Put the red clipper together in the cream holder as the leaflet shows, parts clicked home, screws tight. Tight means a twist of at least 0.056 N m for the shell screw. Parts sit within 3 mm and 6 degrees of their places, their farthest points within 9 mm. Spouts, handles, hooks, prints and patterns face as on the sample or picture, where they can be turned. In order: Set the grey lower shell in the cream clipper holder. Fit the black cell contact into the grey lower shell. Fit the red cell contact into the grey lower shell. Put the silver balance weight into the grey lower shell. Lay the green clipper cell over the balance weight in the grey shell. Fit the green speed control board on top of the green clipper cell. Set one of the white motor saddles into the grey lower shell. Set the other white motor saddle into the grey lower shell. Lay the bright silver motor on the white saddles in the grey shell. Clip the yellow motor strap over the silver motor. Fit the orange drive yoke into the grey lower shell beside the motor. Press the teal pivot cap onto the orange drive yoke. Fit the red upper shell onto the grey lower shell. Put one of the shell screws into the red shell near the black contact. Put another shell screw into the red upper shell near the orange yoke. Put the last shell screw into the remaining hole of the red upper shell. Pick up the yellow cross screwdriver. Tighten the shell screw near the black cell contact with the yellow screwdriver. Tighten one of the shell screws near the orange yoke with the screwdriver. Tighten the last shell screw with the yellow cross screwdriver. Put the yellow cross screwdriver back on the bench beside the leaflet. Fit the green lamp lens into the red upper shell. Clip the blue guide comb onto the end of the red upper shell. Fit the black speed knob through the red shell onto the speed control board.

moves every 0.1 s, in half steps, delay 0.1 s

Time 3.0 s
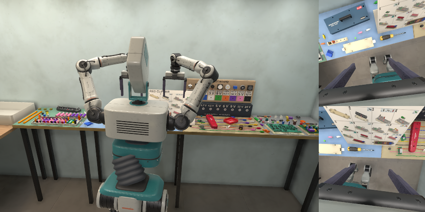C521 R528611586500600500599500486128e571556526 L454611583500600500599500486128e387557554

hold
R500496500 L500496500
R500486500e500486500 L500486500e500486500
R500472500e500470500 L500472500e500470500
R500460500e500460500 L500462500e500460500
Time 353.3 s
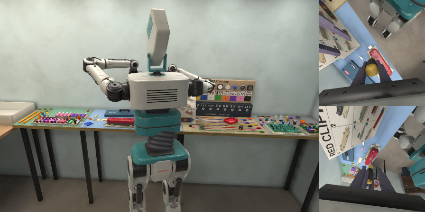C521 R481617614434573484524500403044e594597613 L455626609500600499444499417035e391556570

L502510504503580499500e498512503
L502510504501580498500e499514504
L502510504501580498500e499514504
L503510502501580498500
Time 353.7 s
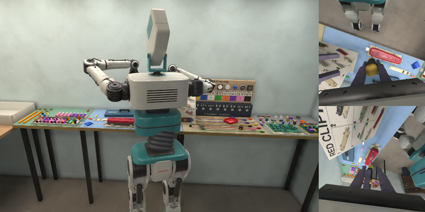C521 R481617614434573484524500403044e594597613 L455626609500600499407499463035e391558571

L504510501501580498500
L504510501501574498500
L502510501501546498500
L500510500501518498500
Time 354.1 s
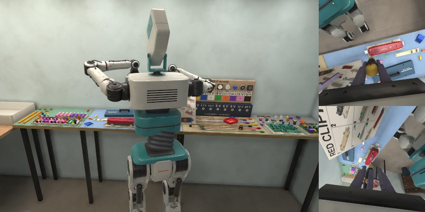C521 R481617614434573484524500403044e594597613 L456626609499600499401500516035e391561573

hold
hold
L499500502500496500500
L499490502500486500500
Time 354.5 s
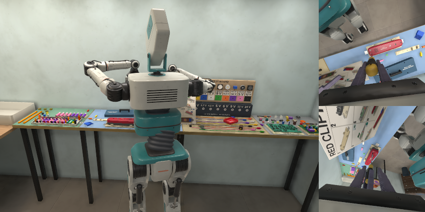C521 R481617614434573484524500403044e594597613 L456626609500600500402500520035e391562573

L499488502503464499500e500482493
L497492501503442499500e498482492
L497498498500434500500e499488494
L496500499500432500500
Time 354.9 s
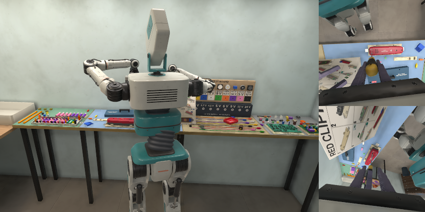C521 R481617614434573484524500403044e594597613 L456625610500600500401500486035e391560572

L498500499500432500500
L498500499500432500500e501488496
L497500498500432500500
L497498498500432500500e502484494
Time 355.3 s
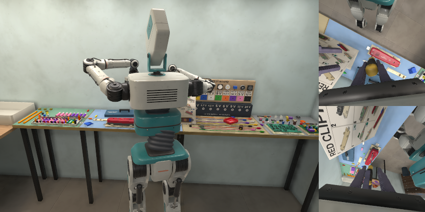C521 R481617614434573484524500403044e594597613 L455625609500600500421500439035e391557571

L498498496500432500500
L498498496500432500500
L499500497498432499500e502486494
L499502497498438499500
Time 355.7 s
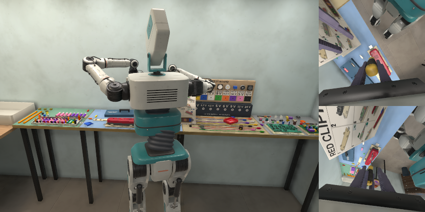C521 R481617614434573484524500403044e594597613 L455625609500600500462500407035e390555569

L498504499500462500500
L498510499
L500512500500498500500
L501512503500506500500
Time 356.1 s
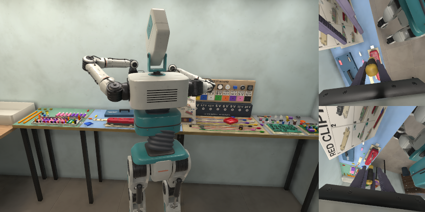C521 R481617614434573484524500403044e594597613 L454626608500600500485500401035e391553569

L501510503502534501500
L502510504502566501500e498514506
L501510506500580500500e498514506
L501510506500582500500e498516506
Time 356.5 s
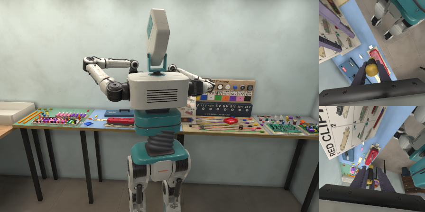C521 R481617614434573484524500403044e594597613 L455626609500600499455499411035e391555570

L502510504501584498500e497518505
L502510504501580498500e497518505
L502510501503550499500
L502510501503520499500
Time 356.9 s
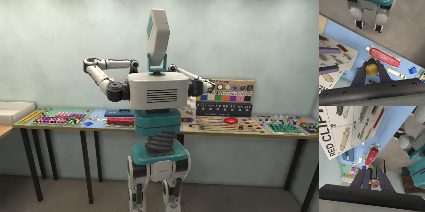C521 R481617614434573484524500403044e594597613 L455626609500600499414499448035e391558571

hold
hold
L500502500500496500500
L500494500500488500500
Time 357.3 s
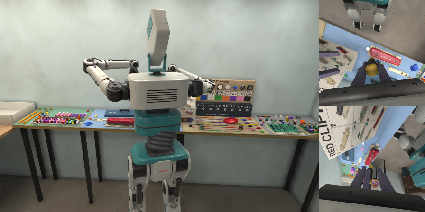C521 R481617614434573484524500403044e594597613 L455626609500600499413499451035e391558571

L498482499500490500500
L500474500500488500500
L501482498500456500500
L501492498502418501500e503478492
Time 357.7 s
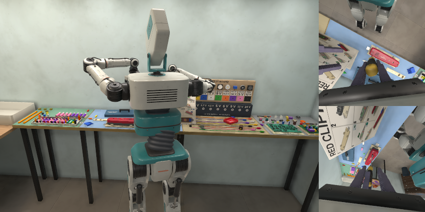C521 R481617614434573484524500403044e594597613 L455623609500600499420499440035e391556571

L501496496502400501500e503472488
L502496494500396500500
L501496491500396500500e502478489
L501496491500398500500e503474488
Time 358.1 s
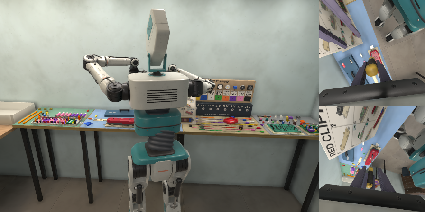C521 R481617614434573484524500403044e594597613 L455622608500600500483500401035e392552569

L502498489500398500500e504472486
L503498488500396500500e506474487
L503498488500396500500e506474487
L503498488500396500500e507472486
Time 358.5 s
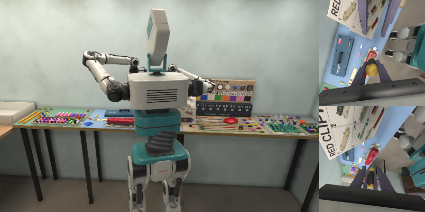C521 R481617614434573484524500403044e594597613 L456622606500600500558500419035e393546566

L502498487500396500500e507472486
L502500487500398500500e508472484
L502502489500398500500e511472483
L502502489500396500500e513472484
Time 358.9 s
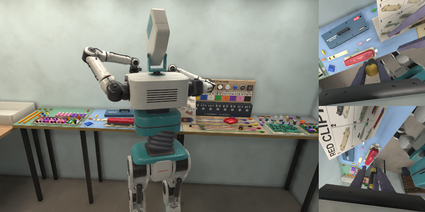C521 R481617614434573484524500403044e594597613 L456622603500600500597500474035e395540563

L502500489500396500500e516470484
L501500491500396500500e518468483
L502502494500396500500e520468484
L502502497501402498500
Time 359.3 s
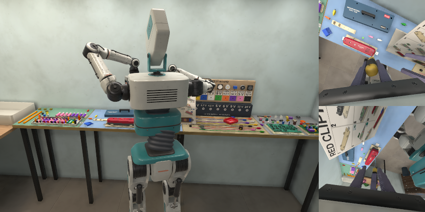C521 R481617614434573484524500403044e594597613 L457622601500600500580501560035e398533559

L501502498501424498500
L501502498500450500500e516482491
L500502500500474500500
L500502500
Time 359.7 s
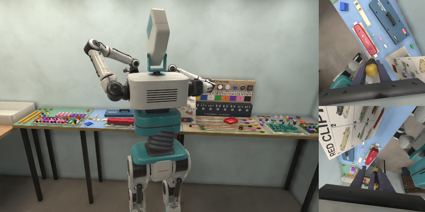C521 R481617614434573484524500403044e594597613 L457623600500600500541500591035e402528557

hold
L498502499
hold
hold
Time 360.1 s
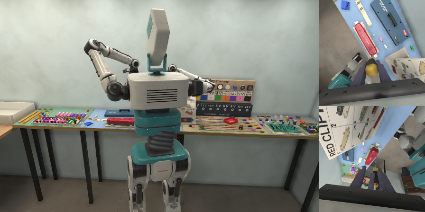C521 R481617614434573484524500403044e594597613 L457623600500600500540500592035e402528556

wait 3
L502504501
L502508501499500502500
L500508500
L500508500
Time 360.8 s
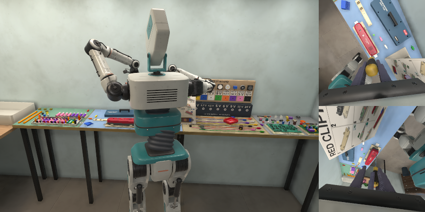C521 R481617614434573484524500403044e594597613 L457625601500600500540501592035e403528557

L501510498
L498510499500504500500
L498512499500532500500
L497512498500564500500
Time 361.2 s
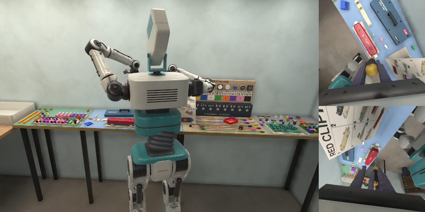C521 R481617614434573484524500403044e594597613 L457625600499600500544500590035e403528558

L497512498500578500500e477526509
L495512497498580499500e478526507
L494512498498580499500e477526509
L494512498498580499500e479526510
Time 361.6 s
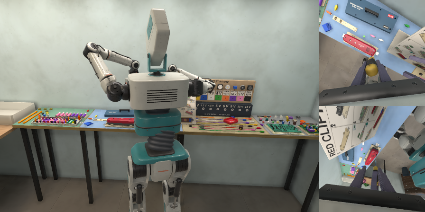C521 R481617614434573484524500403044e594597613 L457625600499600500586501551035e399533560

L494512498500578500500e480528508
L496512499500578500500e482528509
L494512501500580500500e483526508
L494512501500580500500e484526509
